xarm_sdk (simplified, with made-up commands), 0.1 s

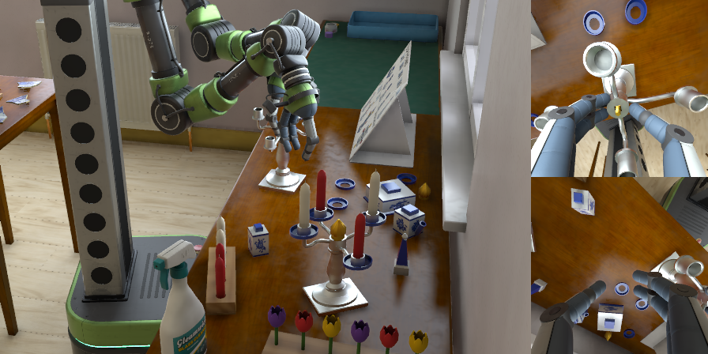R 426 -451 904, 0 0 -100, -47 88 0, 37, tips 0 -27 146, 12 26 146, -12 26 146. L 402 -278 882, 0 0 -100, -60 -80 0, 26, tips 0 22 145, 12 -21 147, -12 -22 147. Base. Camera 291 -1853 1578, 4 88 -47, 100 -5 0
right.set_servo_cartesian([426.0, -451.2, 903.9, 179.8, 0.0, -152.0])
right.set_gripper_position(246)
right.move_thumb(0.0, -27.4, 145.6)
right.move_index(11.5, 26.3, 146.3)
right.move_middle(-11.5, 26.3, 146.2)
left.set_servo_cartesian([401.8, -278.2, 882.0, -179.7, -0.1, -36.9])
left.set_gripper_position(174)
left.move_thumb(0.0, 21.6, 145.4)
left.move_index(11.5, -21.0, 146.9)
left.move_middle(-11.5, -21.8, 146.6)
base.move(0.0, 0.0, 0.0)

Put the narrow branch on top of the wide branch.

right.set_servo_cartesian([426.0, -451.5, 904.0, 179.8, 0.1, -152.0])
right.set_gripper_position(244)
right.move_thumb(0.0, -26.6, 145.5)
right.move_index(11.5, 26.4, 146.3)
right.move_middle(-11.5, 25.6, 146.2)
left.set_servo_cartesian([402.4, -277.0, 903.1, -179.7, 0.0, -36.4])
left.set_gripper_position(222)
left.move_thumb(0.0, 25.6, 145.4)
left.move_index(11.5, -24.1, 146.9)
left.move_middle(-11.5, -25.8, 146.6)
base.move(-0.1, -0.2, 0.0)
